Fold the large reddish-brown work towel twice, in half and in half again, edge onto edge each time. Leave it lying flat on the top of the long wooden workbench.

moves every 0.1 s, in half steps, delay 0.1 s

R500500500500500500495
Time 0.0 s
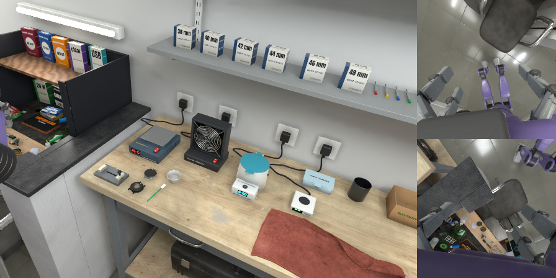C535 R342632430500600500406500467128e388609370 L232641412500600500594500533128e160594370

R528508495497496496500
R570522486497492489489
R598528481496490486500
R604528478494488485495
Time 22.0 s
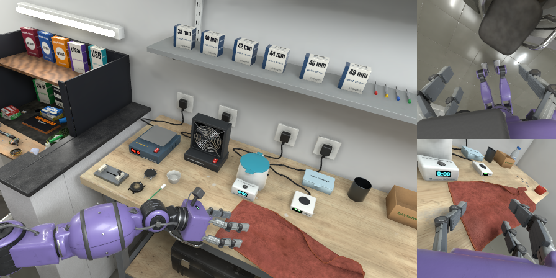C535 R534673388590536523534475409086e399653347 L232660412500600500594500533128e160637387

R502522497499500502500e499508506
R502516501e501510507
hold
R494504503
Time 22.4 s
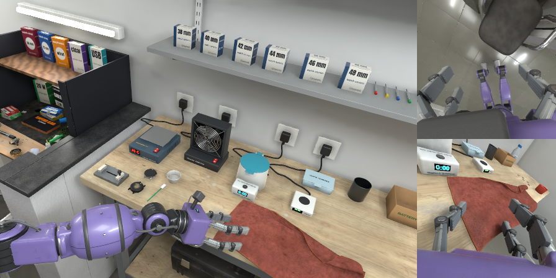C535 R534676388590537523534475409086e398653349 L231660412500600500594499533128e160637387

R489504508499498502500
R482504511499496502500
R477504512502496501500
R472506514502496501500
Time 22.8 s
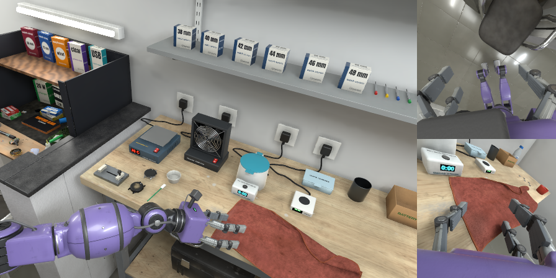C535 R532676390590537524535475410086e398649344 L232660412500600500594500533128e160637387

R472506514
R480506512e496480482
R492506507499498502500
hold
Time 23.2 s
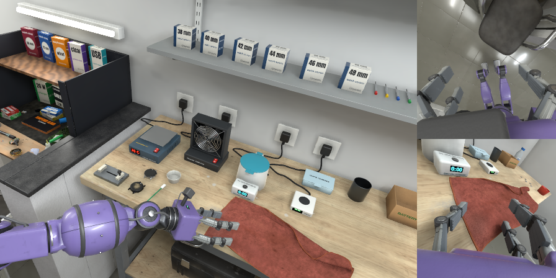C535 R527676391589537526536474410086e397641339 L232660412500600500594500533128e160637387

hold
R489506508499496502500
R481506513499494502500e498492478
R478506515499494502500e499496474
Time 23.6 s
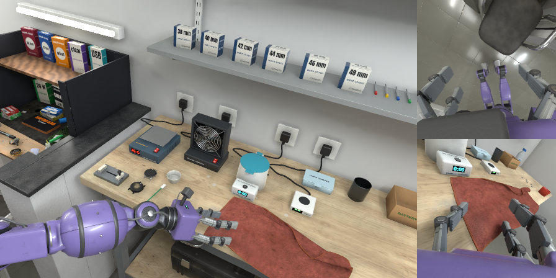C535 R526676392589537527538474411086e397640337 L232660412500600500594499533128e160637387

R478506515501494503500e499498474
R474506518501494503500e497504469
R471506518502494501500e499508465
R469504519502494501500e498506467
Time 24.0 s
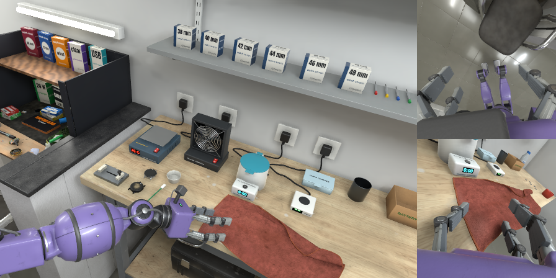C535 R520676395588537531542473413086e397641330 L231660412500600500594500533128e160637387

R470504520502494501500e498508471
R481504514e499508481
R492504507e499502493
hold
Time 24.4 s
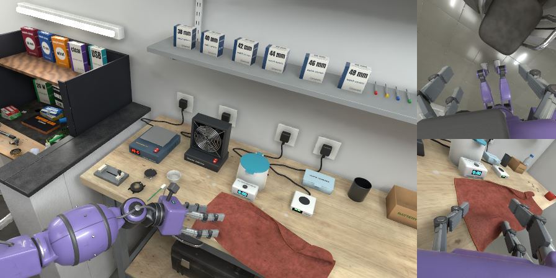C535 R516676398587537533544473414086e397642326 L232660412500600500594499533128e160637387

hold
R498490503501500503500
R500478504501502503500e499494502
R506474510500506504500e503506515
R514482519499510506500e505506544
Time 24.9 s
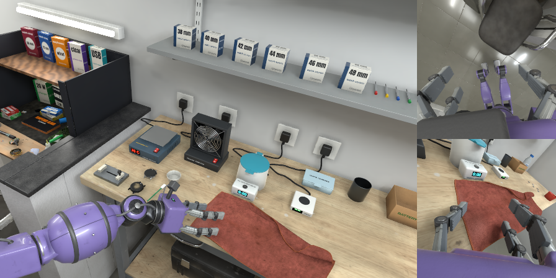C535 R516673398587538532543474413086e397641328 L232660412500600500594500533128e160637387

R526490540498514508500e507508586
R535496552498516508500
R534504549497514505500
R529508534498512503500
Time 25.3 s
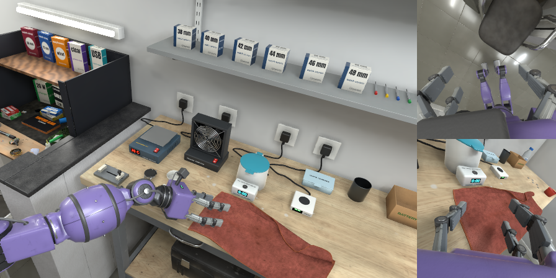C535 R523672407587544523536475410086e397646351 L232660412500600500594499533128e160637387

R517510519500508500500
R508514507499506497500
R504516497
R502518501500500500500
